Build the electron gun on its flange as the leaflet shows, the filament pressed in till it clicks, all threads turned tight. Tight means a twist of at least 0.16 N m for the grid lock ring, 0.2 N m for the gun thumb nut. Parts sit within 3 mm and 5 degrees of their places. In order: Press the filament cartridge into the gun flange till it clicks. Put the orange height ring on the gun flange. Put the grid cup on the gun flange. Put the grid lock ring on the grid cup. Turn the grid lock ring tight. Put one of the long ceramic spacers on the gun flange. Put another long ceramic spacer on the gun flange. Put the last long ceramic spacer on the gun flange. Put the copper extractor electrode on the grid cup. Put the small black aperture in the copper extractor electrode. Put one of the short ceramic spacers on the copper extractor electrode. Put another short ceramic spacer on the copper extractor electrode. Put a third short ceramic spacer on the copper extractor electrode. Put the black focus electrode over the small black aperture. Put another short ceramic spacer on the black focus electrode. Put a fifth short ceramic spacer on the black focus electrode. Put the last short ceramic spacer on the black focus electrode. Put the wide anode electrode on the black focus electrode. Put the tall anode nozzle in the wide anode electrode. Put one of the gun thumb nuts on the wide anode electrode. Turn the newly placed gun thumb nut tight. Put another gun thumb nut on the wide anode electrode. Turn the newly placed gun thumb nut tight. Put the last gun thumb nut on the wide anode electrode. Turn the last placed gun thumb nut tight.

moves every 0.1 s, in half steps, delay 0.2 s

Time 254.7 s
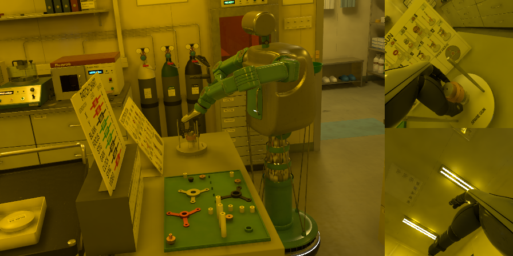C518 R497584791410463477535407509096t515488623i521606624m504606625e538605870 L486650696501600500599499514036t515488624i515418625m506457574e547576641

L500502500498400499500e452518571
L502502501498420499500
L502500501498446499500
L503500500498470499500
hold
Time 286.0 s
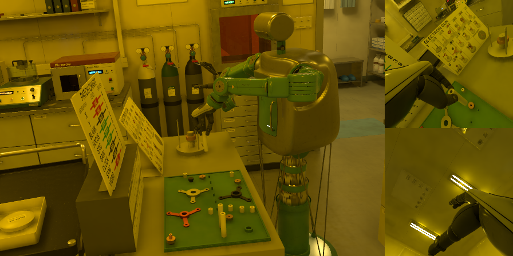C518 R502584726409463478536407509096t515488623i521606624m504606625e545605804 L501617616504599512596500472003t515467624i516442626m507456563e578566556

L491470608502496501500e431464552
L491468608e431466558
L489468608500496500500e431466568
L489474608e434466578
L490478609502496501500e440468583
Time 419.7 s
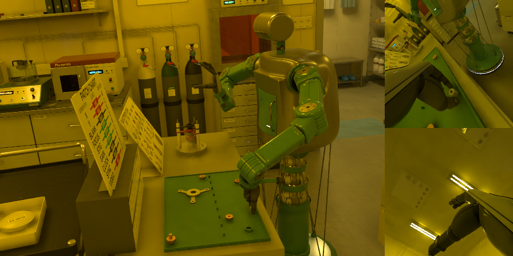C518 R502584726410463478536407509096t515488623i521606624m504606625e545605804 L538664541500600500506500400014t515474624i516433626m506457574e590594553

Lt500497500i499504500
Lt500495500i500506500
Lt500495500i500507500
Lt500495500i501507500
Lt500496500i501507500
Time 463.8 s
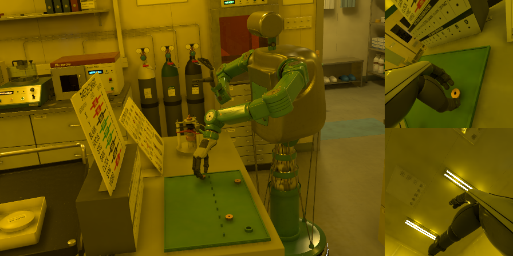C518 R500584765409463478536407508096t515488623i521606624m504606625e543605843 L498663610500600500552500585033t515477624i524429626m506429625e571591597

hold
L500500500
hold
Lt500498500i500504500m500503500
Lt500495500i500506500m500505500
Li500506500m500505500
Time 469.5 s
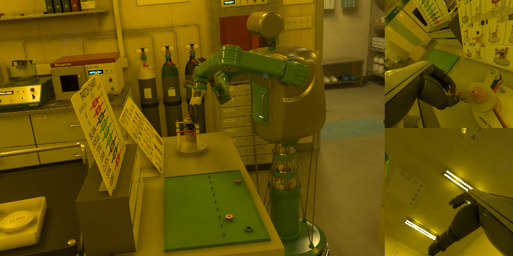C518 R500584765409463478536407508096t515488623i521606624m504606625e543605843 L495628685500600500532500595016t516470624i524439626m506439625e536554650

L502500501500548500500
L502500501500538500500
L502500501500522500500
hold
Lt500489497m500505498
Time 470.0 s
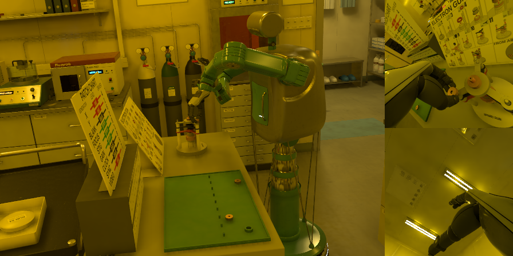C518 R500584765409463478536407508096t515488623i521606624m504606625e543605843 L495628685500600500566500575016t516470624i524439626m506438625e538551643

Lt501488497i498508498m500506498
Lt500491498i499506499m500505499
L500500500t500497499i500502499m500502499
L500502500500500500500t500501500i500500499m500499500
Lt500502500i500499500
L500500500t500502500i500498500m500498500
Lt500502500i500498500m500497500
Lt500505500i499493500m500493500
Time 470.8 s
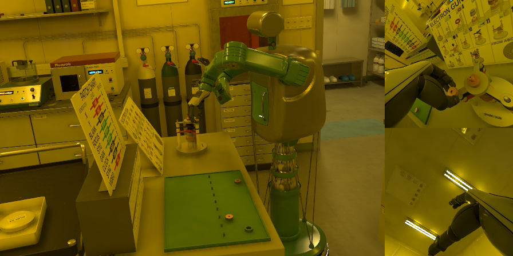C518 R500584765409463478536407508096t515488623i521606624m504606625e543605843 L495628685500600500566500575021t516472624i525437626m507436626e539551642

Lt500506500i499490499m500492499
Li499493499m500494500
Lt499502500
hold
L500500497
L498500483
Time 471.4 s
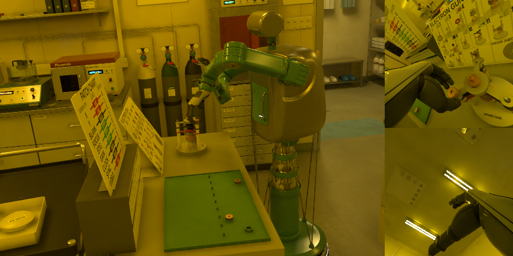C518 R500584765409463478536407508096t515488623i521606624m504606625e543605843 L495628685500600500566500575035t515478624i524428625m507428625e539551642

L496500469
L494500465
L491500470
L483500479t501497500
L476500486t502495500
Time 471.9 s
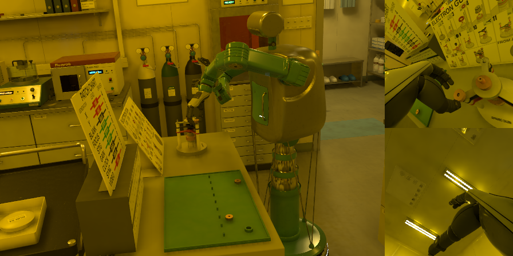C518 R500584765409463478536407508096t515488623i521606624m504606625e543605843 L494628678500600500566500575039t514482625i524428625m507428625e540551637

L472500496t503494500
L472500506t506493500
L475500519
L483502528t508498500
L498502532t508503500e492498527
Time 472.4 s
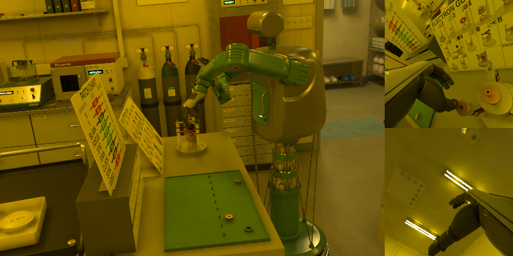C518 R500584764409463478536407508096t515488623i521606624m504606625e543605843 L488628677500600500566500575030t512473624i524428625m507428625e539553638

L508502529t506506501
L516502525t503508501
L524502519t499509501
L526502505t497508501
L525500494t496505500
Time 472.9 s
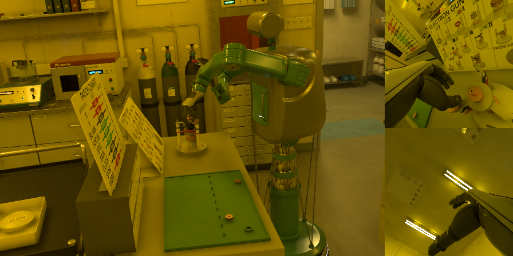C518 R500584765409463478536407509096t515488623i521606624m504606625e543605843 L490628684500600500566500575034t521477624i524428625m507428625e538552643

L520500485t495503500
L513500480t495500500
L504500475t496498500
L494500475t498496500
L483500479t499495500
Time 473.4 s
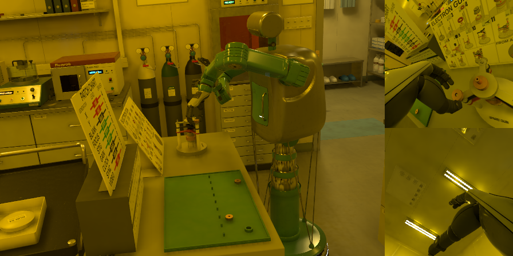C518 R500584765409463478536407508096t515488623i521606624m504606625e543605843 L495628680500600500566500575041t514483625i524428625m507428625e540551638

L477500487t501495500
L472500496t502494500
L472500506t505493499e494500513
L476500517t507494500
L483500528t509497500
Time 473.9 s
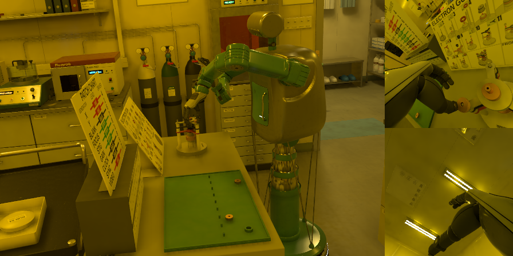C518 R500584764409463478536407508096t515488623i521606624m504606625e543605843 L490628676500600500566500575035t508478624i524428625m507428625e540552637

L495502532t509502501
L506502531t507506501
L517502524t504508501
L525502517t501509501
L526502505t498507501
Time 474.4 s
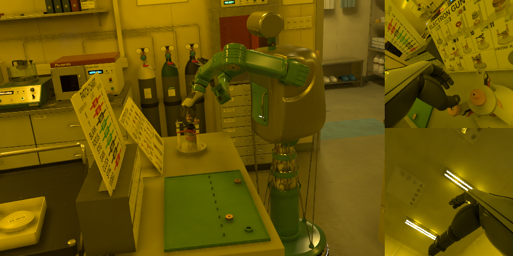C518 R500584765409463478536407508096t515488623i521606624m504606625e543605843 L489628683500600500566500575031t520474624i524428625m507428625e538552642

L525502497t496505501
L517500495t495503500
Lt495500500
Lt496499500
Lt499497500
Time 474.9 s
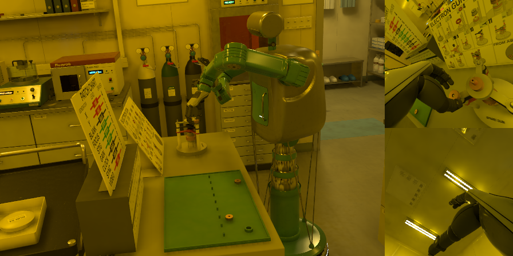C518 R500584765409463478536407508096t515488623i521606624m504606625e543605843 L494628683500600500566500575039t516482625i524428625m507428625e539552641

hold
Lt500497500
L502500494t500497499
L507502485t500497499
L504502475t500497499
L498500473t500495500e509494482
L489500476e507494488
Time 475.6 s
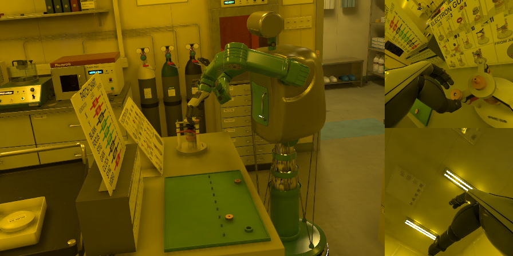C518 R500584765409463478536407509096t515488623i521606624m504606625e543605843 L495628680500600500566500575039t515482624i524428625m507428625e540552639

L479500481t501493499
L473500489t502492499
L470500499t504492499
L473500512t505494500
L481500524t506498500
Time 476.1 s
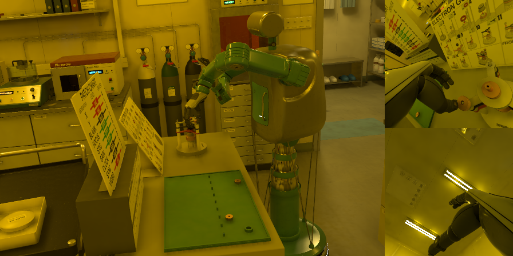C518 R500584764409463478536407508096t515488623i521606624m504606625e543605843 L490628676500600500566500575032t511475624i524428625m507428625e540552637

L492502529t506502501
L502502530t505505501
L512502527t503508501
L520502520t501510501
L526502513t498511501
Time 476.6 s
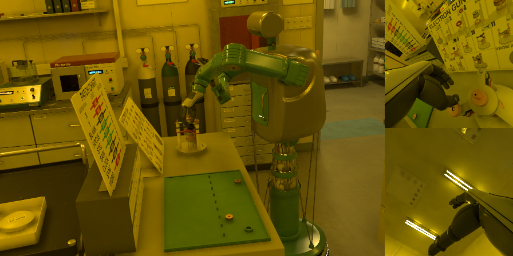C518 R500584765409463478536407508096t515488623i521606624m504606625e543605843 L488628682500600500566500575027t519470623i524428625m507428625e538553642

L530502501t496510501
L526502490t494508501
L520502480t493504501
L509500476t495500500e510492480
L499500476t497498500e510492485
